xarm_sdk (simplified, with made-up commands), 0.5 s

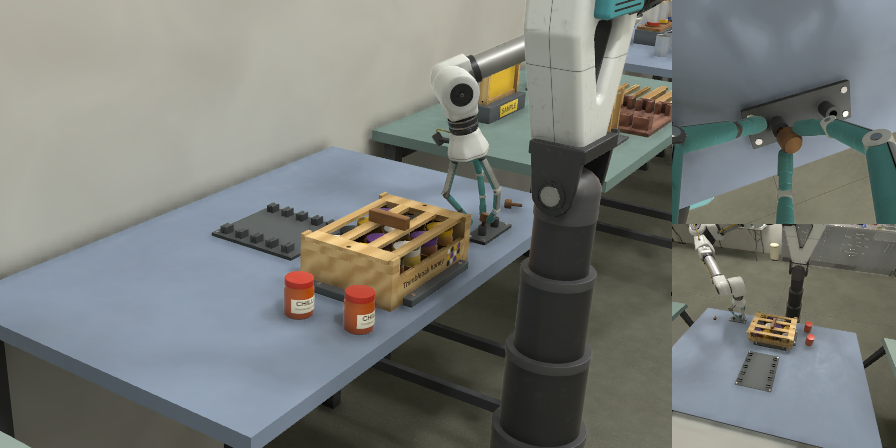R 329 -357 50, -15 -24 -96, -63 -72 28, 28, tips 0 -25 199, 14 8 200, -15 11 201. Base. Camera -561 1389 800, 55 -75 -37, -80 -60 3
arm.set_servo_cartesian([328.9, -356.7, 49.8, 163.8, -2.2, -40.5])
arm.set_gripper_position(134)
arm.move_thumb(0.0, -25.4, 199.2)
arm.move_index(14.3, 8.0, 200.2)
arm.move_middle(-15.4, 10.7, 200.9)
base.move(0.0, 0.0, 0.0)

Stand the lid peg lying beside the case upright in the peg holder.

arm.set_servo_cartesian([328.8, -356.0, 47.9, 185.9, -1.9, -40.2])
arm.set_gripper_position(60)
arm.move_thumb(0.0, -25.6, 199.2)
arm.move_index(4.1, 7.3, 197.4)
arm.move_middle(-4.9, 8.3, 197.8)
